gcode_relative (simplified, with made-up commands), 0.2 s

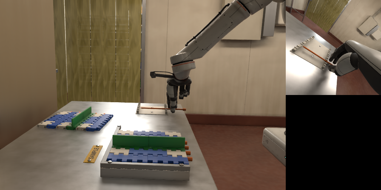R 520 -303 32, -2 -24 -97, 0 -97 24, 14, tips 22 49 177, 34 84 178, 9 84 178, -14 57 94, -30 56 84. Base. Camera 612 892 315, 4 -98 -19, -100 -4 2

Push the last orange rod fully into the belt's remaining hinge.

G91 G1 X-1.3 Y-0.6 Z-1.0 A-0.1 B-0.8 C1.4 S13.5
